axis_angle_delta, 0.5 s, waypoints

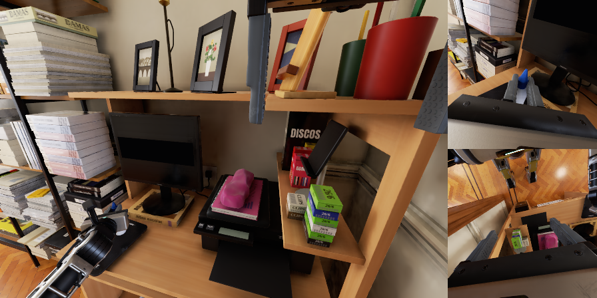R 278 -27 1299, 0 0 -100, 0 100 0, 110. L 503 522 910, 79 57 -21, 58 -81 0, 18. Camera 130 24 1315, 91 24 -34, 25 -97 0

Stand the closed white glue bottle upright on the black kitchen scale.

right position: 0.0 0.0 0.0
left position: -0.9 2.5 -1.9; rotation: -0.04 -0.04 1.00 4.0; gripper: 1.2
